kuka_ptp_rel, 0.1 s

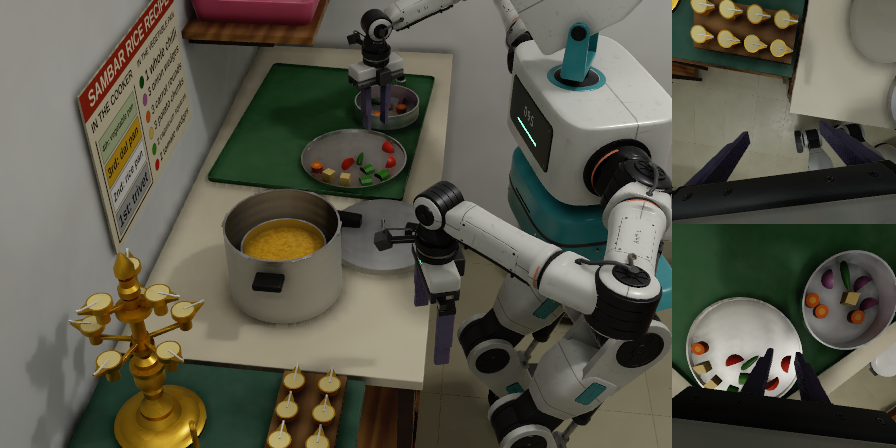R joints 25 103 -41 106 -83 72 77, 326 -530 74, 0 0 -100, -94 -35 0, 39. L joints 106 63 -99 119 -81 91 -125, 390 275 158, 0 0 -100, 0 -100 0, 128. Torso joints 301. Base. Camera 684 1256 1190, -11 -78 -62, -99 16 -3

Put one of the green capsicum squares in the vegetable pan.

R: PTP_REL {A1 -0.21, A2 -4.18, A3 3.19, A4 2.65, A5 -3.88, A6 3.80, A7 5.33}
